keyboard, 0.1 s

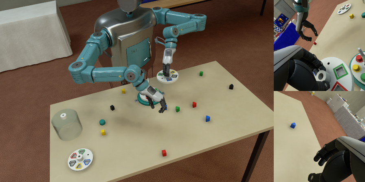R 18 788 805, 2 100 4, 83 0 -56, 29, tips 15 25 124, 24 69 125, 6 69 126. L 94 754 1052, 0 100 -1, 20 0 98, 22, tips 15 -28 124, 24 -64 126, 6 -65 125. Base. Camera 941, -7 64 77, 99 10 0

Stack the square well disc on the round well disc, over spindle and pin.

R> d2 f2 s18 e4 L> a21 r8 w1 e4 x14
